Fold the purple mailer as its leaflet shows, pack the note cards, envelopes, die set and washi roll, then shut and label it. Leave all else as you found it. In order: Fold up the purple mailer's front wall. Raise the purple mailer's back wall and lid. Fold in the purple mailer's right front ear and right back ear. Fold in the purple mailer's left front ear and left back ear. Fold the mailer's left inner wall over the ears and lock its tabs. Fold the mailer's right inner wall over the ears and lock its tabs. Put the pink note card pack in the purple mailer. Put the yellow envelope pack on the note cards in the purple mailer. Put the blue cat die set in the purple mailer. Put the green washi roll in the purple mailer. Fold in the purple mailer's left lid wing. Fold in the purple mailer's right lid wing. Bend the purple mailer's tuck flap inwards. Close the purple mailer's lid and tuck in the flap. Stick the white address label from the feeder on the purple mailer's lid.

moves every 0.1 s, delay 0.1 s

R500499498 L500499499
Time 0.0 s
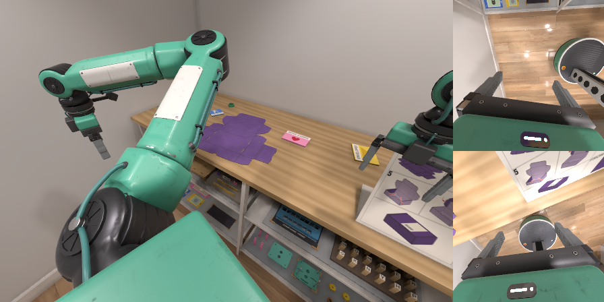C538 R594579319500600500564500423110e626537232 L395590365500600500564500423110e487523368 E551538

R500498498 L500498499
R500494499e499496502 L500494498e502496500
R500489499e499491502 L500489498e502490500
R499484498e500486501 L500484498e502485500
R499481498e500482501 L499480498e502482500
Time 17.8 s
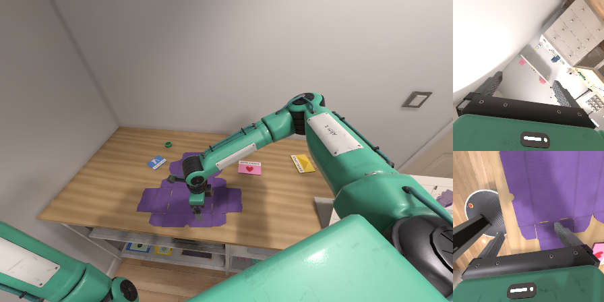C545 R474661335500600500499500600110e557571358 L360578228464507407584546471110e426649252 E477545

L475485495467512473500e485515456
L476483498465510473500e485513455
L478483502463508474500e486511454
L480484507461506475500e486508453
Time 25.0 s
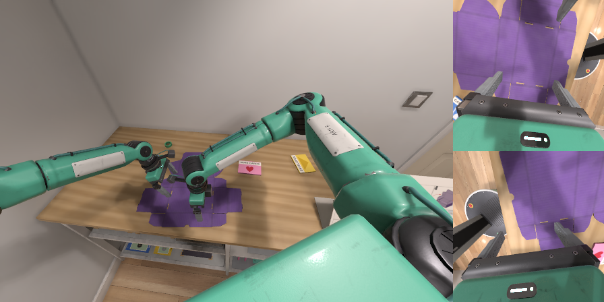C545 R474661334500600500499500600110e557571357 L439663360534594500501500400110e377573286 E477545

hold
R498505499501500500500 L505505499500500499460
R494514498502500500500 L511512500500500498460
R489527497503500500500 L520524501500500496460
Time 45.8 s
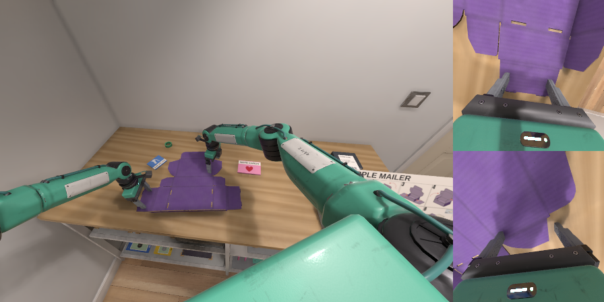C545 R479687411499600496534504594110e539593353 L403688357521598501503500400080e373585281 E477545

R494502496498505501500 L501520499
R492501494498506501500 L501523499500500500500
R492501492498506501500e497498501
R493501494498505500500
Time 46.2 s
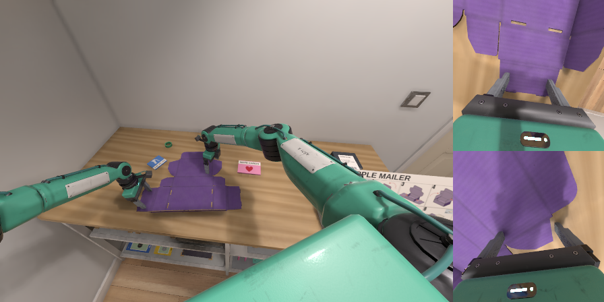C544 R477687409497600496541505591110e538593353 L403688358520598500503500400080e373586281 E477545

R495501495
R495501496
R496500496
R496498496
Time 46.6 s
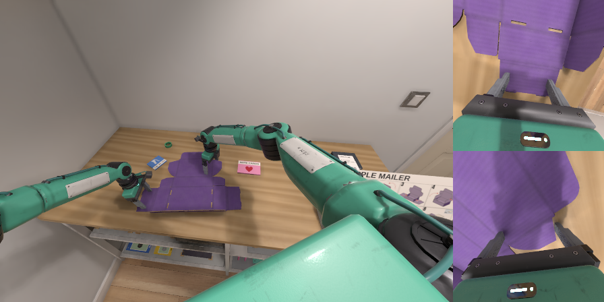C545 R476687408498600496543505590110e537592353 L402689357520598500503500400080e372586281 E477545

R495496496
R495494497
R495491496
R495488495498500500500
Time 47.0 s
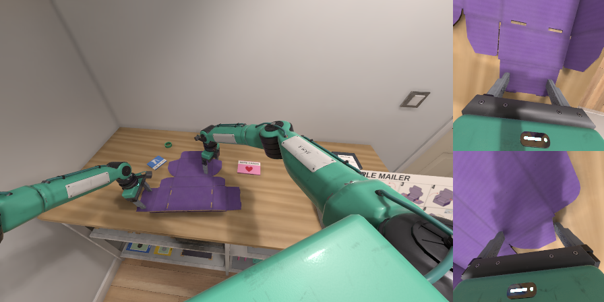C545 R477684408498600496544505590110e539591354 L402689357520598500502500400080e372586281 E477545

R494486493497500497500
R494484492495499494500
R496483489494495492500
R497483486494490492500
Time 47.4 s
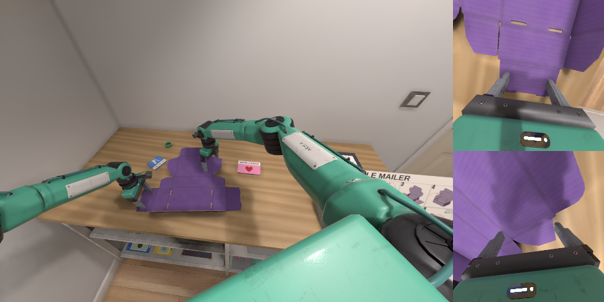C545 R477677406509599492541504591110e537587355 L402689357520598500502500400080e372586281 E477545

R499485484496486495500
R500489484497484498500e509487505
R499494487497486500500
R496498489497490501500
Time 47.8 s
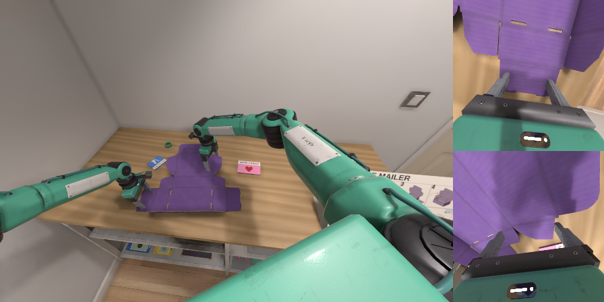C545 R480672403515599493526503597110e539581357 L402688357519598500501500400080e372586281 E477545

R494500491
hold
hold
R492503493
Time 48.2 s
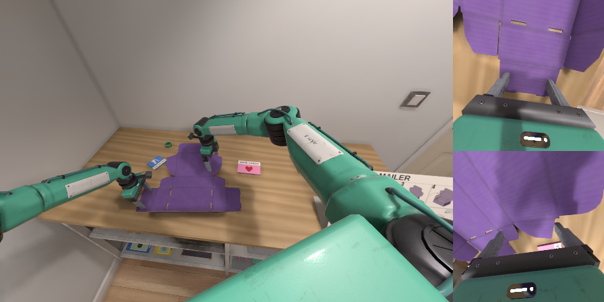C545 R480671402515599493523503597110e541580357 L402688357520598500501500400080e372586281 E477545

hold
R492501491497496503500
R493498488497495505500
R494494484498493510500
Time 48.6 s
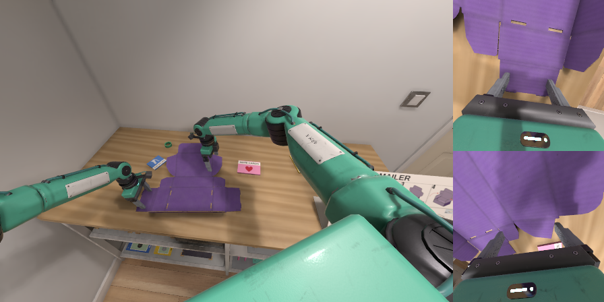C545 R480671401513599494522504598110e544579357 L402688357520598500501500400080e372586281 E477545

R496491480499492514496
R498489477499490515500
R501489476499489515481
R504490478499489514500
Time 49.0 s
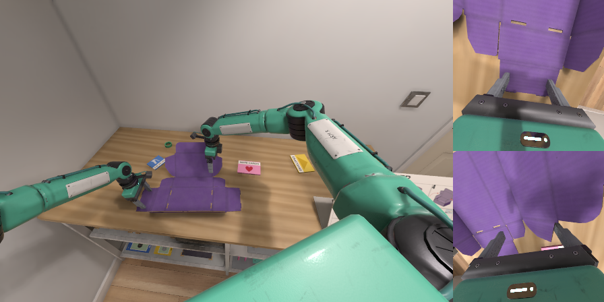C545 R482665392491600496507504600090e562576358 L403688357520598500501500400080e373586281 E477545

R506492481499489513460e537497496
R505495485499492509460
R502497490499495506472
R500500495
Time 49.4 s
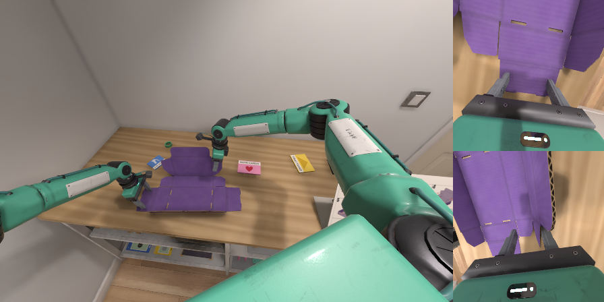C544 R484663387480598494497505600041e574575357 L402688357520598500501500400080e373586281 E477545

R499501499
R499501500499500500500
hold
R499502501500500500473
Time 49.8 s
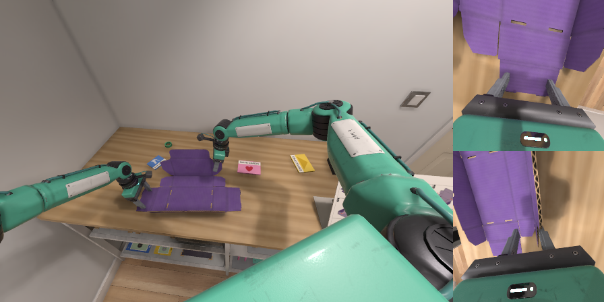C544 R484663386479598494497506600041e575575357 L402688357520598500501500400080e373586281 E477545

R499505504
R500510508501501500500
R501512510501502500500
R501512509501502499500
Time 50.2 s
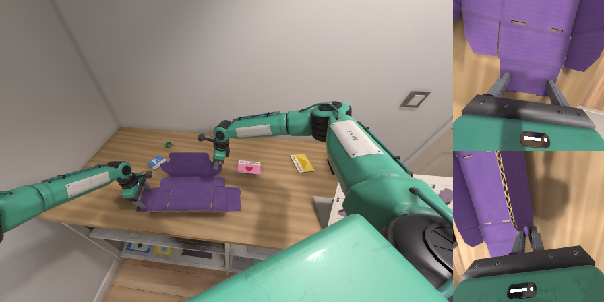C544 R484666389479598496498504600014e574577357 L402688357520598500501500400080e373586281 E477545

R500508506501501499500
hold
hold
R499501501500500500486
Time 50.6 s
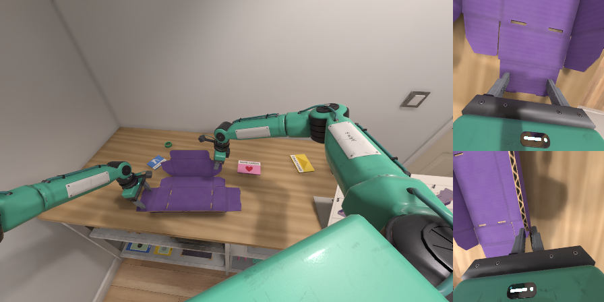C544 R484667390479598497499503600014e573578357 L402688357520598500501500400080e373586281 E477545

hold
hold
hold
hold
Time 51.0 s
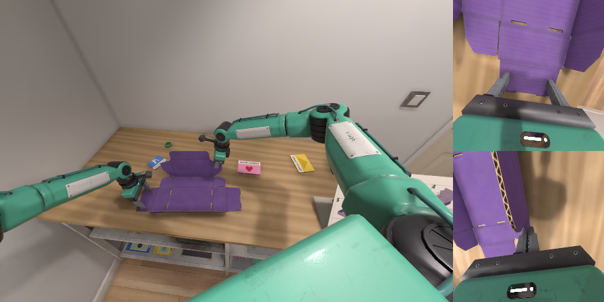C545 R484667390479598498499502600002e574578357 L402688357520598500501500400080e373586281 E477545

R498501497501500500500
R498499495504500500500
R498495491508499500500
R498492487511499499500
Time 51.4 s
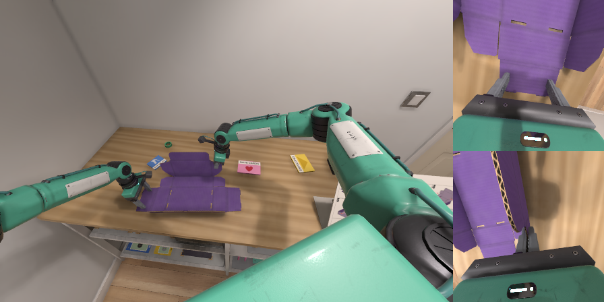C545 R484666389479598506500494600002e576576356 L402688357520598500501500400080e373586281 E477545

R498490484513499499500
R499490481514499500500e510488499
R499490479515499501500e508491499
R498491477515499501500
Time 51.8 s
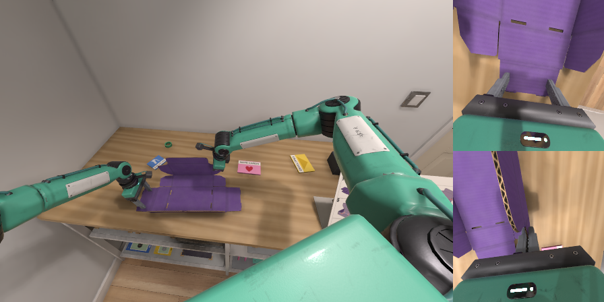C545 R485661382480593529500470595002e579571356 L402688357520598500500500400080e373586281 E477545

R498493475515499500500
R498494472515499500500
R498496467515499500500
R498498463514499500500
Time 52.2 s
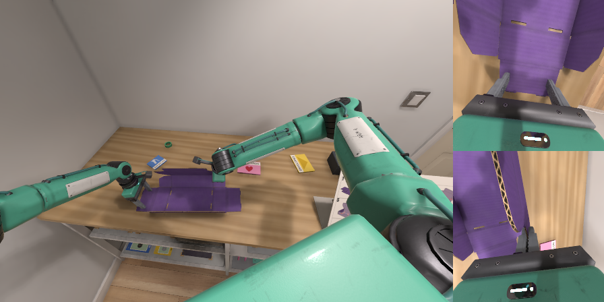C544 R485658371479583552500447585002e579574356 L402688357520598500500500400080e373586281 E477545

R498503459511499500500e486517500
R497509458506499500500e483518500
R498515463e486517499
R498519471
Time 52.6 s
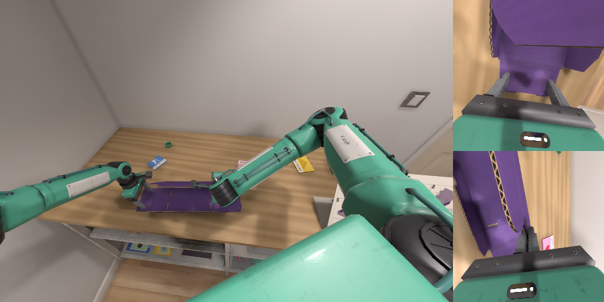C544 R485659356479573565501434575003e573582356 L402688358520598500500500400080e373586282 E477545

R498518482494499499500
R498515492493499499500
R498509501493499499500
R498505506491499499500
